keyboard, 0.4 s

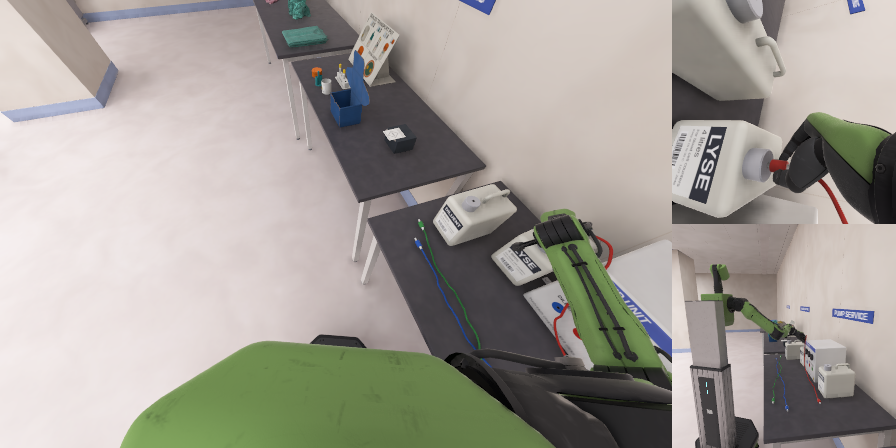R 632 556 303, 71 68 -18, 27 -2 96, 6, tips 15 33 124, 16 61 126, 7 45 62, -10 44 56. Base. Head 4 58. Camera 783, 0 85 53, 100 0 0

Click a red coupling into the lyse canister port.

> z5 thumb 0 -5 -1 index 0 4 0
